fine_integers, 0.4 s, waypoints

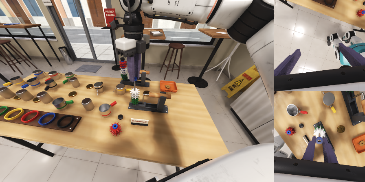R 492 -132 1070, 0 0 -100, 47 -88 0, 23. L 255 360 1240, 0 0 -100, 0 -100 0, 128. Base. Head -19 42. Camera 149 -27 1309, 70 -24 -67, -32 -95 0
49178,-13170,106961,-30481,-7594,-24,2262,25453,35977,124031,31413,12,11,12800,0,0,0,-3277,7404

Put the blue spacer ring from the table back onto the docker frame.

49211,-13140,105947,-30471,-7594,33,1475,25461,35972,124033,31413,12,12,12800,34,-41,1,-3267,7401
